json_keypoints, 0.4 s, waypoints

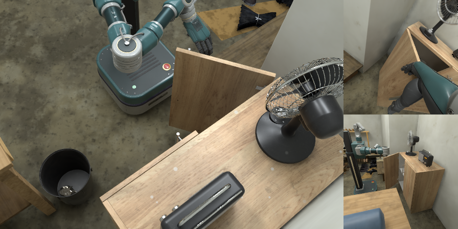R 375 68 765, -4 7 -100, 99 13 -3, 96, tips 15 -12 123, 21 106 124, 4 106 125, -13 107 122, -27 104 102. Camera 1000 -625 1973, -32 30 -90, 61 79 5
{"arm": {"points": [380.0, 59.3, 885.0, 317.9, 60.7, 767.1, 432.9, 75.3, 763.7], "thumb": [14.7, -12.3, 122.9], "index": [21.2, 106.2, 124.1], "middle": [3.8, 106.2, 125.4], "ring": [-12.8, 106.7, 121.7], "little": [-27.4, 104.1, 101.9]}}

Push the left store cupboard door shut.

{"arm": {"points": [413.5, 7.5, 881.6, 358.7, 9.5, 760.2, 474.1, 20.7, 763.6], "thumb": [14.7, -12.7, 123.3], "index": [21.2, 106.3, 124.0], "middle": [3.9, 106.4, 125.4], "ring": [-12.8, 106.9, 121.7], "little": [-28.0, 104.3, 102.3]}}
